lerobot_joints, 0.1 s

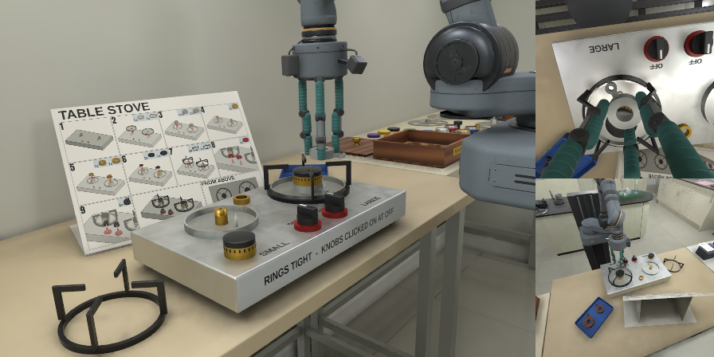R joints -48 47 10 126 -14 52 -48, 435 121 167, 0 0 -100, -58 81 0, 45. Torso joints 800. Camera -94 811 356, 68 -69 -27, -72 -69 -5
{"j1.pos": -47.9, "j2.pos": 46.7, "j3.pos": 9.6, "j4.pos": 126.1, "j5.pos": -14.1, "j6.pos": 51.9, "j7.pos": -48.0, "grip.pos": 35, "t1.pos": 799.7}

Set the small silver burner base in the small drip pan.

{"j1.pos": -52.7, "j2.pos": 42.8, "j3.pos": 14.0, "j4.pos": 119.6, "j5.pos": -14.0, "j6.pos": 54.1, "j7.pos": -35.5, "grip.pos": 28, "t1.pos": 799.7}
